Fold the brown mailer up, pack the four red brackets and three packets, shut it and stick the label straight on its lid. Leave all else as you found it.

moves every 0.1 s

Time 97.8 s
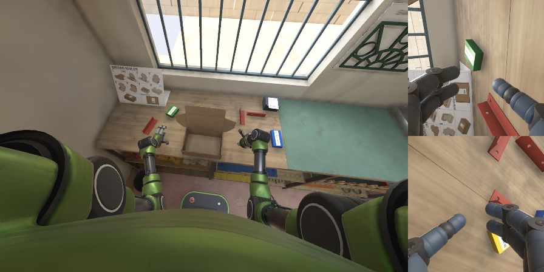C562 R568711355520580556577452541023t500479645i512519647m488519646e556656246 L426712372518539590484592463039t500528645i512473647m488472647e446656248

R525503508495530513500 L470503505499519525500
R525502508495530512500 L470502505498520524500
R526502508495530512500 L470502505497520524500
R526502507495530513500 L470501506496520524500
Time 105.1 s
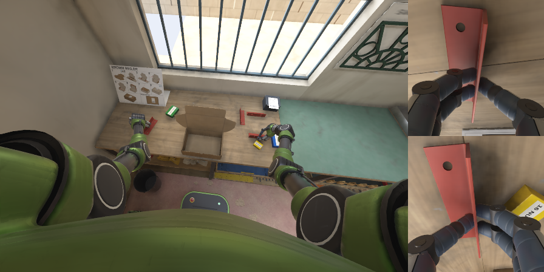C563 R604730369466594503487499401000t500492644i512506646m488506646e580641282 L385730396513594531408501538000t500508644i512494646m488494646e424640300

R500465500500499499500 L500477499
R497461498500493497500 L500468499
R494468495500485494500 L500467498
R490478494500478491500 L500475498
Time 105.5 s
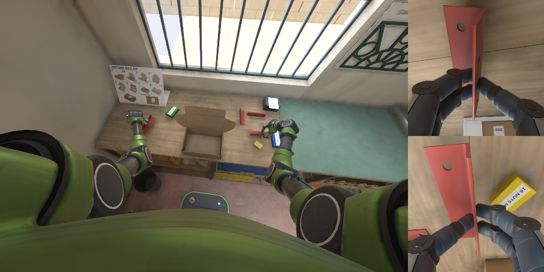C563 R603719368470596500497499400000t500492644i512506646m488506646e577644278 L385721396513594531407500538000t500508644i512494646m488494647e426643296

R488485493500473489500 L501486499t500478488i500521489m500522488
R486490492500471488500
R484492492500470488500
R483492491500469488500
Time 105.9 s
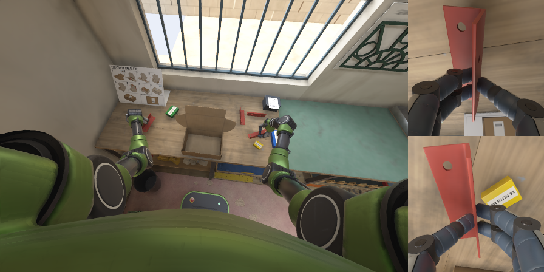C563 R598716366486599493531497405000t500492644i512506646m488506646e574646276 L385719396513594531408500538000t500508644i512494646m488494647e426644295

R483493489500469488500
R483493488500469488500
R482493489500469489500 L500498498
R481493489500469489500
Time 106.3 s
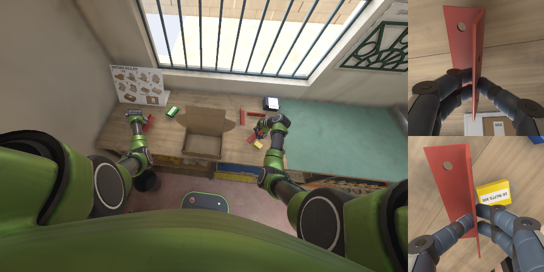C563 R594714363502600491559491420000t500492644i512506646m488506646e570648274 L385719396513594531408501538000t500508644i512494646m488494647e426644295

R481493489500469489500
R481493488500470489500
R480493487500470489500
R480493488500470489500
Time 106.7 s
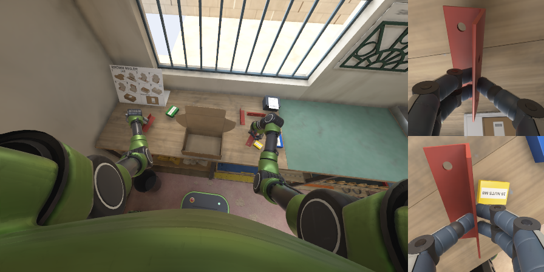C563 R587712359518598494582482446000t500492644i512506646m488506646e565650270 L385719396513594531408501538000t500508644i512494646m488494647e427644295

R480493487500469489500
R480493488499469489500
R480493488499469489500
R480493488499469489500
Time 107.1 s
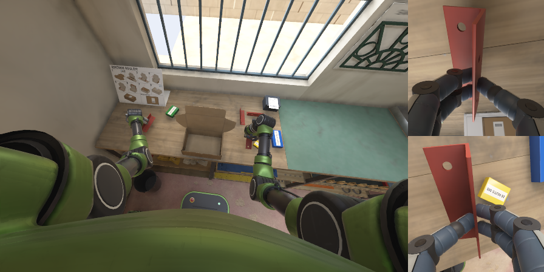C563 R581710356532595503593469479000t500492644i512506646m488506646e560652265 L385719396513594531408501538000t500508644i512494646m488494647e427644295

R480493487500469490500
R480493487500469490500
R480493488500469490500
R479493488499469490500
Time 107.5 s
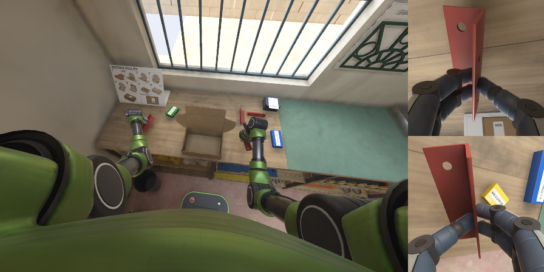C563 R574708352540590517590458513000t500492644i512506646m488506646e557654259 L385719396513594531408501538000t500508644i512494646m488494647e427644295

R479493489499470489500
R478492489500470489500
R478492490500469490500 Lt500479489i500522488m500523488
R477492491500469490500
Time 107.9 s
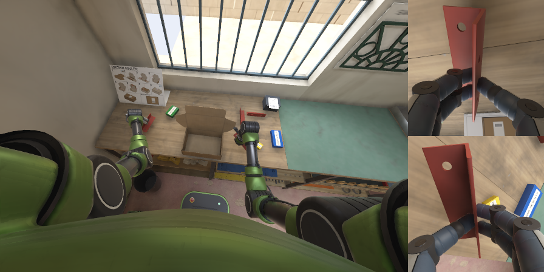C563 R565705349542584534570446547000t500492644i512506646m488506646e555655252 L385719396513594531408501538000t500508644i512494646m488494647e427644295

R477492492499469490500
R477492494499469489500
R476492494499469489500
R476492495500469490500
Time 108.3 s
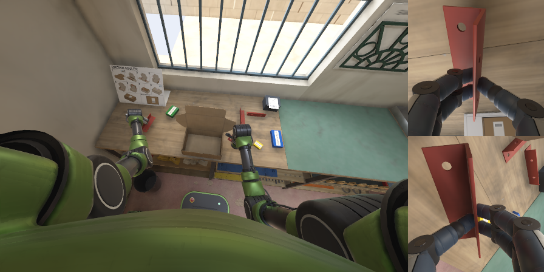C563 R558703348538580547544440567000t500492644i512506646m488506646e553656248 L385719396513594531408501538000t500508645i512494646m488495647e427644295

R475493495499469490500
R475493497499469490500
R475492497499469490500
R475493497499469490500
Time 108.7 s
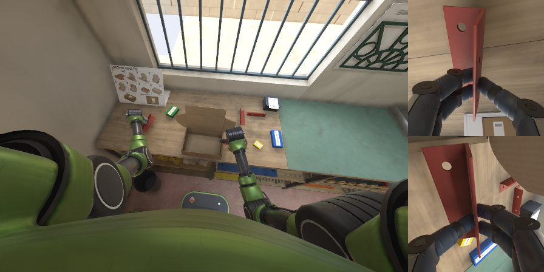C563 R549701347528576558510437577000t500492644i512506646m488506646e553656244 L385719396513594531408501538000t500508645i512494646m488495647e427644295

R475493497498469489500
R474494498498470489500
R474495498497470489500
R474496499496470489500
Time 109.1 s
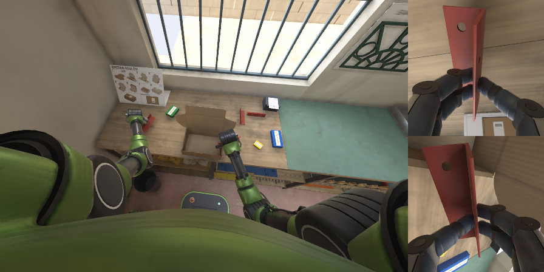C563 R538699347513575564469442575000t500492644i512506646m488506646e553656242 L385719396513594531408501538000t500508645i512494646m488495647e427644295

R474497499495470488500
R474498499494470488500
R475500499493470488500
R475501499492471487500
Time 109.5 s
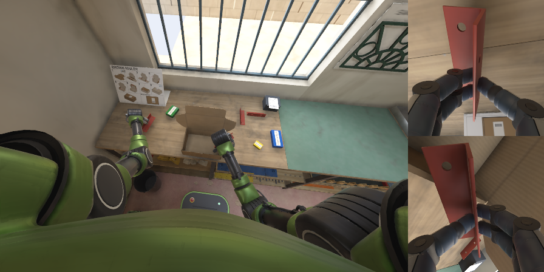C563 R530699347503578562440452564000t500492644i512506646m488506646e552656244 L385719396513594531408501538000t500508645i512494646m488495647e427644295

R476502500491472487500
R476503501490473486500
R477503502489473485500
R478503503488474484500
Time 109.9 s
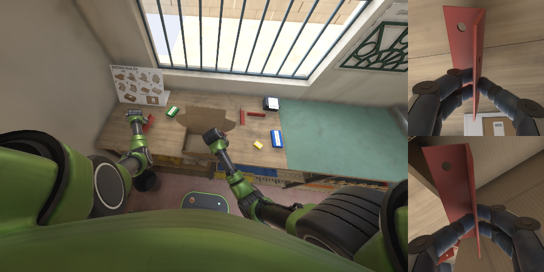C563 R521701348498586551413473541000t500492644i512506646m488506646e548656250 L386719396513594531407501538000t500508645i512494646m488495647e427644295

R479504504487475484500
R481504505486476483500
R484503505486478484500
R490501503489485488500
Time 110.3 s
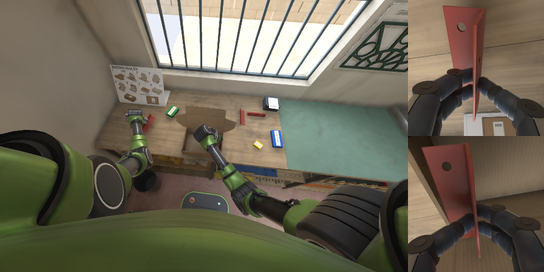C563 R514703349503593536402497517000t500492644i512506646m488506646e542653258 L386719396513594531407501538000t500508645i512494646m488495647e427644295

R495500501
R499499499
hold
hold
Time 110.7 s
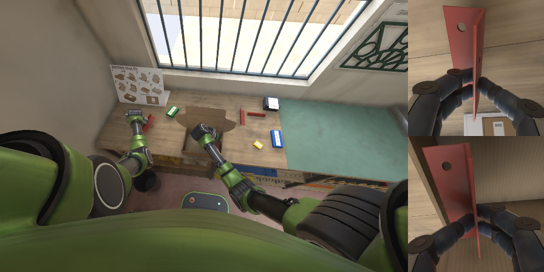C563 R513703349505594532401501513000t500492644i512506646m488506646e540652261 L386719396513594531408501538000t500508645i512494646m488495647e427644295

hold
hold
R501500499
hold
hold
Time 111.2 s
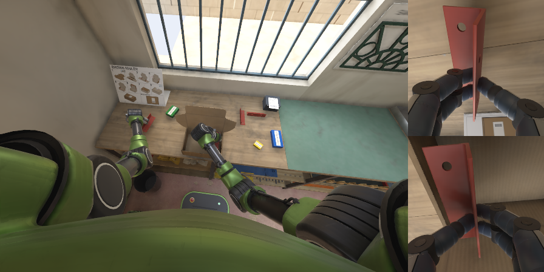C563 R513703349505594533401501514000t500492644i512506646m488506646e540652261 L386719396513594531408501538000t500508645i512494646m488495647e427644295

hold
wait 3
R501515500
R501530502
R502541502 Lt500479489m500523487
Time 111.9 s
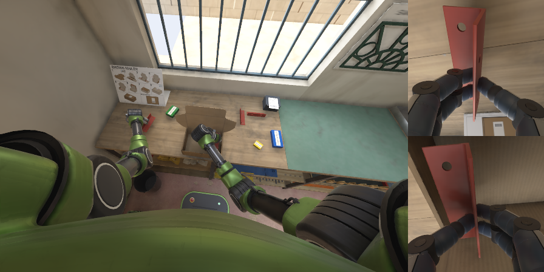C563 R514708350505594533401501514000t500492644i512506646m488506646e540652261 L386719396513594531408501538000t500508645i512494646m488495647e427644295

R501542502
R501541500
R501538499
R501532498
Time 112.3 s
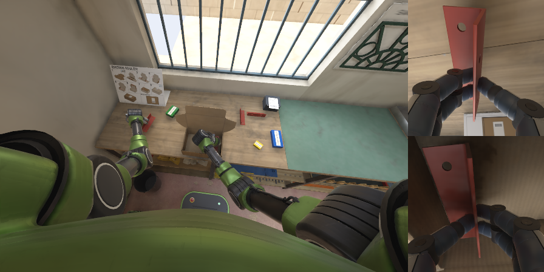C563 R514723351505594532401501514000t500492644i512506646m488506646e539652263 L386719396513594531407501538000t500508645i512494646m488495647e427644295

R501525498
R500514498
R500506498
hold
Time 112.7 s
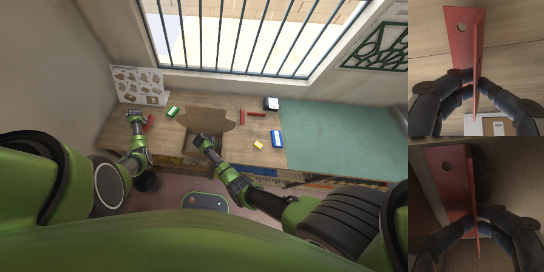C563 R514730351505594533401501514000t500492644i512506646m488506646e538651265 L386719396513594531408501538000t500508645i512494646m488495647e427644295

hold
hold
R501499499t500511495i500489495m500490495 L503485482498499499500
R501497499t500501500i500499500m500499500 L506472465496499498500
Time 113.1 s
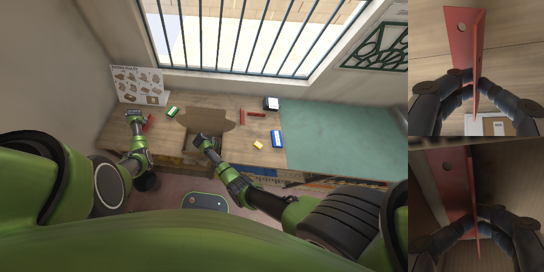C563 R514730350505594533401500514000t500492644i512506646m488506646e538651264 L386717393514595530407502537000t500508645i512495646m488495647e427645293

R501484499t500499500i500501500m500501500 L509463452495499497500
R501469498t500498500i500503500m500503500 L510462450495499497500
R501450496t500497499i500503499m500504499 L508472464
R501440495501501501500t500492500i500510500m500509500 L505484480
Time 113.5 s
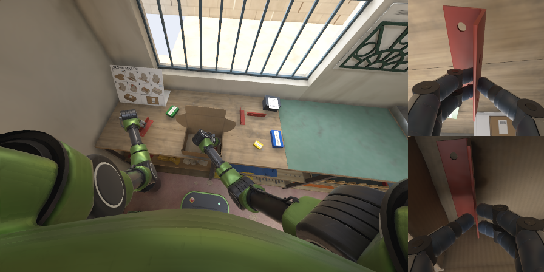C562 R513718351505594533401500514004t500488644i512510646m488510646e539652263 L389706380516595525407506536000t500508645i512495646m488495647e432651281

R501445496503505506500t500483501i500517500m500517501
R501456500506510513500i500516500m500516501
R502467502508514518500i500511500 L500498499499500500500
R502471503510517521500t500496500
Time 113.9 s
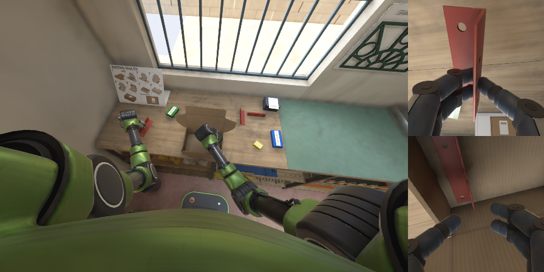C563 R513703351495592540404484525036t500473646i512526646m488526647e543653258 L389706379516596524407506536000t500508645i512495646m488495647e432651279

R502472503511519523500t500498500
R502472503511520523500m500501500
R502471504510520523500 L501498499
R501469505509520523500
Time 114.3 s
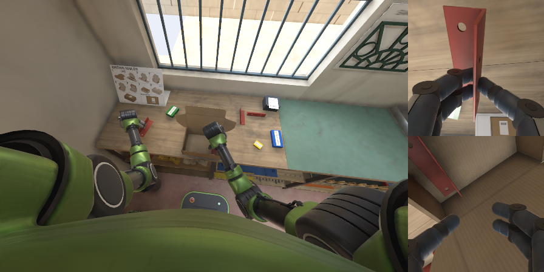C562 R513695353483584552418459540039t500472645i512527647m488527647e546655254 L389706379516596524407506536000t500508645i512495646m488495647e432651280

R501468505509521523500
R501466505508521523500
R501465505508521523500
R502464505507521523500
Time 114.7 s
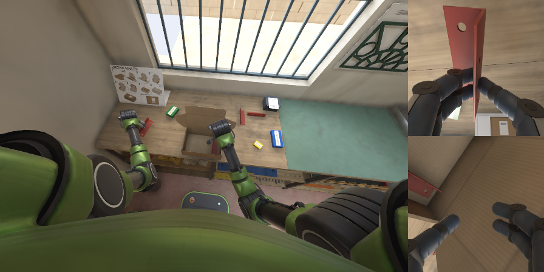C563 R513683355477572565444435552039t500472645i512527647m488527647e549655251 L389706379516596524407506536000t500508645i512495646m488495647e432651280

R502462506506522523500
R502461507505522523500
R502460509504522523500
R503460510504522523500
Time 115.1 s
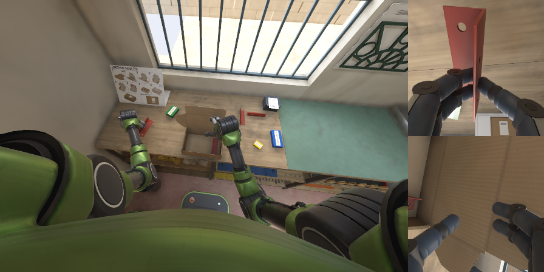C563 R513670358477562575479421558039t500472645i512527647m488527647e550655251 L389706379516596524407506536000t500508645i512495646m488495647e432651280

R504459512503523522500
R505460513502523522500
R508460517500523522500
R510462521499523522500
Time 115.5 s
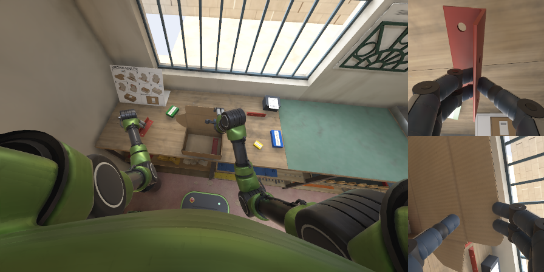C563 R515656363484554582516419557039t500472645i512527647m488527647e549655256 L389706379516596524407506536000t500508645i512495646m488495647e432651280

R512464525497523522500 Lt500480490i500522487m500524486
R515468529495524521500
R518475533493524521500
R521483536491523520500
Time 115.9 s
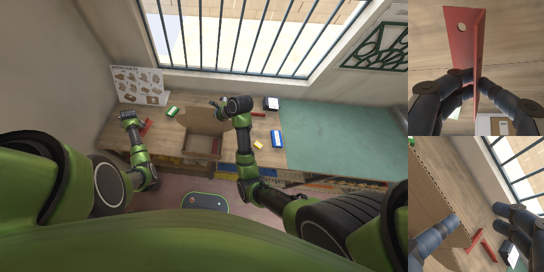C563 R520645375495557582555433550039t500472645i512527647m488527647e548652267 L389706379516596524407506536000t500509645i512495646m488495647e432651280

R524496537489523519500
R526507537487523518500
R527519535485522517500
R528529533484522516500
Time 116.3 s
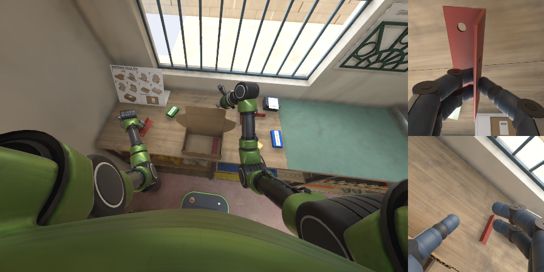C563 R529648388502569572579455541039t500472645i512527647m488527647e549647280 L389706379516596524407506536000t500509645i512495646m488495647e432651280

R528539530484522516500
R528548527483522516500
R527555523484522515500
R525560519484522514500
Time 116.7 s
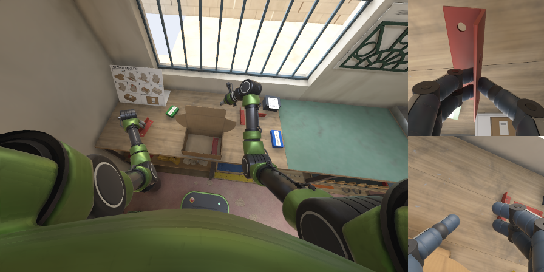C563 R538665397505583555594478525039t500472645i512527647m488527647e553642287 L389706379516596524407506536000t500509645i512495646m488495647e432651280

R522565513485522513500
R519568508486522513500
R516569503487522512500
R513566499488521511500
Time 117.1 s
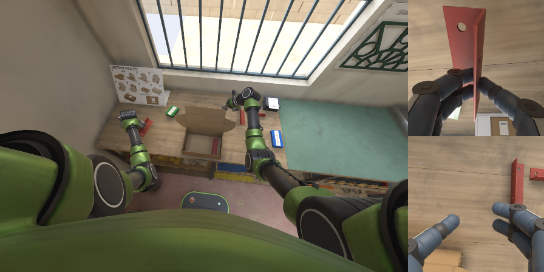C563 R544686400505592540600493504039t500472645i512527647m488527647e556639292 L389706379516596524407506536000t500509645i512495646m488495647e432651279

R509547497492515507500
hold
R502507498499503501500
hold
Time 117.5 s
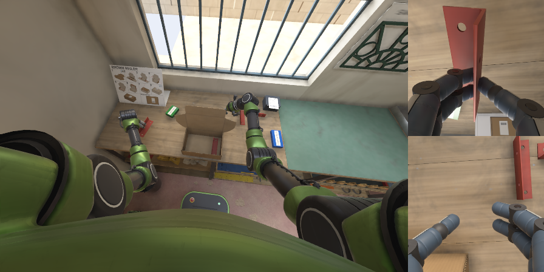C563 R546698399503595532600499491039t500472645i512527647m488527647e557638293 L388706378516596524407506536000t500509645i512495646m488495647e432651279

hold
hold
R501502499 L501500499
R501508499e500508502 L501507499e499508502
R501517498e500517501 L501516499e499517502
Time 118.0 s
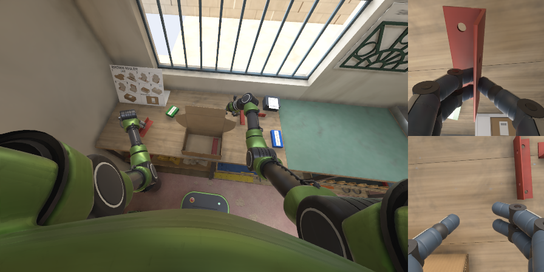C563 R546699400504595532600499491039t500472645i512527647m488527647e557638293 L389706379516596524407506536000t500509645i512495646m488495647e432651280

R501525498e500524501 L501524499e499524502
R501527499e500525502 L500526499e499526502
R500524499e500525502 L500523499e499526502
R500516499e500519502 L500515499e499520502
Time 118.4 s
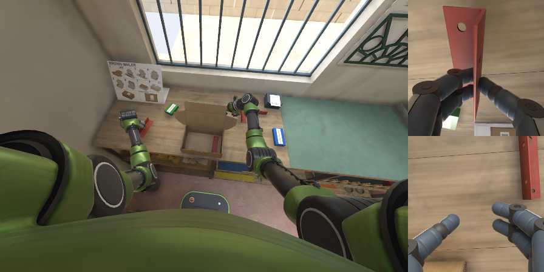C563 R546699400504595532600499491039t500472645i512527647m488527647e557638293 L388707379516596524407506536000t500509645i512495646m488495647e432651280

hold
L501500498
hold
hold
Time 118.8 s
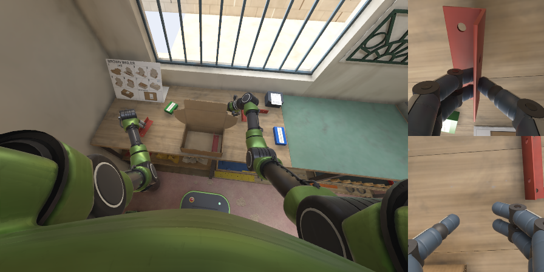C563 R545698399504595532600499491039t500472645i512527647m488527647e557638293 L389706379516596524407506536000t500509645i512495646m488495647e432651280

hold
hold
B503497500
B511489500
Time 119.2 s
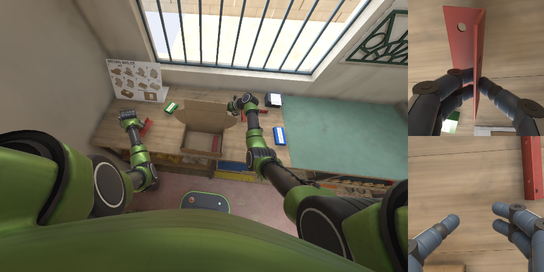C563 R546698400504595532600499491039t500472645i512527647m488527647e558638294 L389706379516596524407506536000t500509645i512495646m488495647e433651280

B521478500
B530468500
B536462500
B538461500
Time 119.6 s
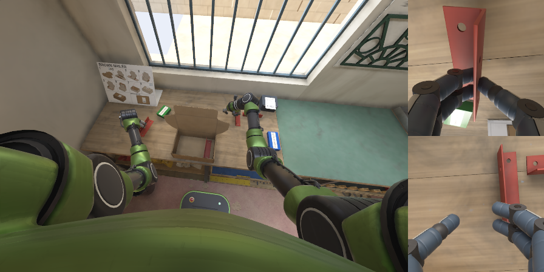C563 R546698400503595532600500491039t500472645i512527647m488527647e555638292 L389706379516596524407506536000t500509645i512495646m488495647e430651278

B535464500
B527471500
B517481501
hold
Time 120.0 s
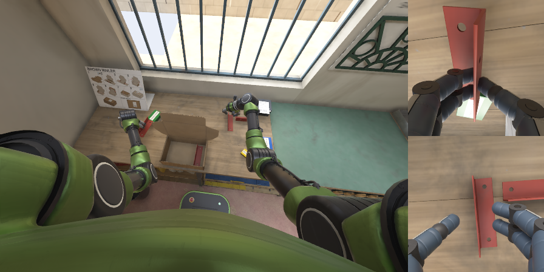C563 R544698398503595532600500491039t500472645i512527647m488527647e554639291 L387706377515596524407506536000t500509645i512495646m488495647e430651277

hold
hold
hold
hold
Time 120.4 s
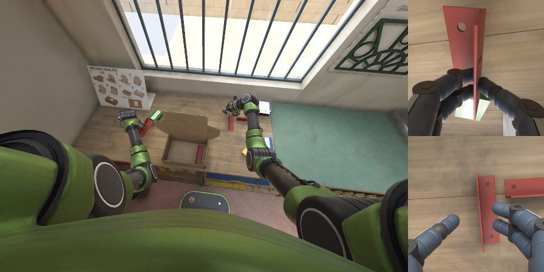C562 R546697400504594533600499491039t500472645i512527647m488527647e558639294 L389706379516596524407507536000t500509645i512495646m488495647e433651280

hold
hold
hold
hold
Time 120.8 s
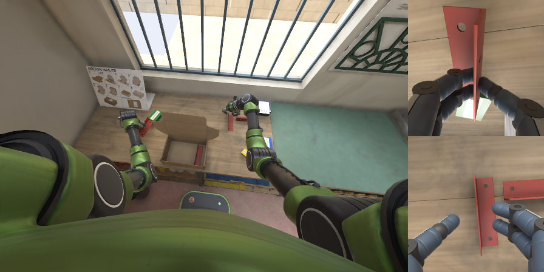C563 R545698399503595532600500491039t500472645i512527647m488527647e557638293 L388706378516596524407506536000t500509645i512495646m488495647e432651279

hold
hold
hold
L503497496
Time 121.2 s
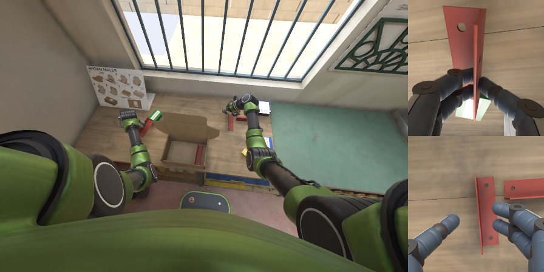C563 R545698400504595532600499491039t500472645i512527647m488527647e557638293 L389706379516596524407506536000t500509645i512495646m488495647e432651280

R502497497 L509491476499497502500
R503496495 L517485454498494503500
R503496495 L523480438497492504500
L527477434496492505500
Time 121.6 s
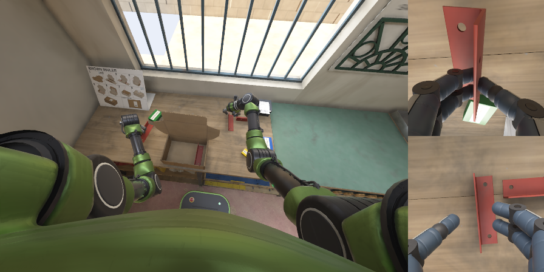C563 R546697399504595532600499491039t500472645i512527647m488527647e557639292 L394701364511597523405503530000t500509645i512495646m488495647e437655269

L531476434496492505500
L534476437496492504500
L541477442497492503500
L548477449498493502500
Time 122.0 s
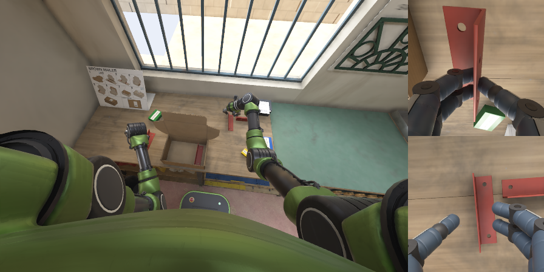C563 R546697399503595532600499491039t500472645i512527647m488527647e557639293 L404695346504598520402500522000t500509645i512495646m488495647e445656250

L557478460499495501500
L563480470500497500500
L569484479500498499500
R500499499 L572488485501499498500
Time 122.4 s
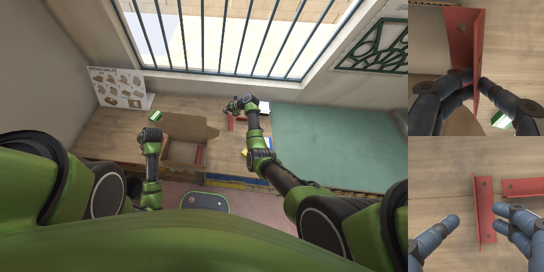C562 R546697399504595532600499491039t500472645i512527647m488527647e557639293 L427688334502598521401498516000t500509645i512495646m488495647e446655237

L573493488502499497500
L574498490502500496500
L574503491503501496500
L575505493504502496500
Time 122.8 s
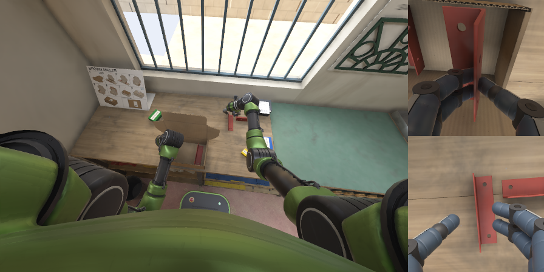C563 R546697399504595532600499491039t500472645i512527647m488527647e557639293 L452687331505597524401501516000t500509645i512495646m488495647e440655235

L574508496506501496500
L570510500506501496500
L550507502505501496500
hold
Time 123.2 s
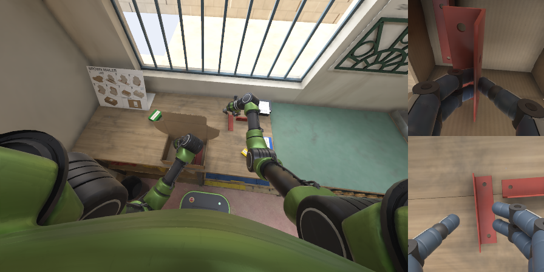C563 R546697399503595532600499491039t500472645i512527647m488527647e557639293 L473690331508595530402503517000t500509645i512495646m488495647e437656241

L509500500
hold
hold
hold
hold
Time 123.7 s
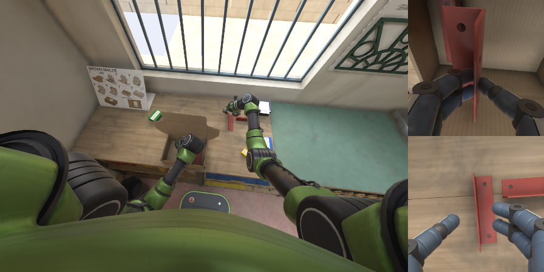C563 R546697399503595532600499491039t500472645i512527647m488527647e557639293 L474690331509595530402504518000t500509645i512495646m488495647e438656242

R500517494t500504500i500496500m500495500 L499513500
R499534489t500505500i500495500 L497526500
R499544489t500505500i500495500m500495500 L496535500
R499542493t500505500i500495500m500495500 L496536500
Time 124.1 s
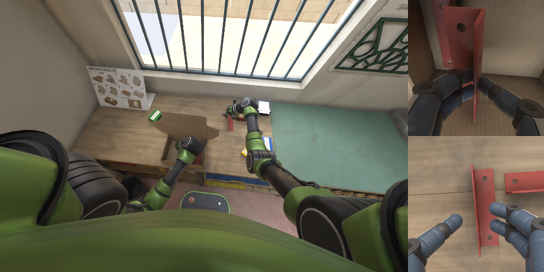C563 R546706397503595532600499491030t500476645i512523647m488523647e557640292 L473697332509595530402504518000t500509645i512495646m488495647e437656241

R500536500t500505500i500495500m500495500 L497536500
R500531504t500505500i500495500m500495500 L498535499
R501519504t500505500i500495500m500494500 L500532498
R500509501t500505500i500495500m500495500 L501529498
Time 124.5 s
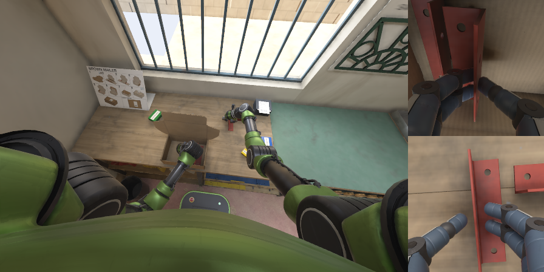C563 R546717397503595532600499491020t500481645i512518647m488518647e557637296 L473709332509595530402504518000t500509645i512495646m488495647e437655240

Rt500505500i500495500m500494500 L503524498
Rt500505500i500495500m500494500 L504518497
Rt500505500i500495500m500494500 L503510498
Rt500505500i500495500m500494500 L502504498
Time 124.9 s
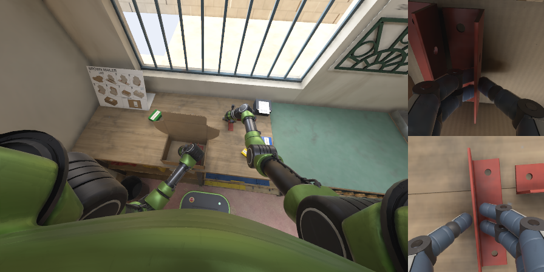C562 R546718398503595532600499491007t500488645i512512647m488510647e557636296 L474717332509595531402504518000t500509645i512495646m488496646e437655241

Rt500505500i500495500m500494500
Rt500505500i500495500
Rt500501500i500497500m500498499
Rt500510495i500493496m500491495
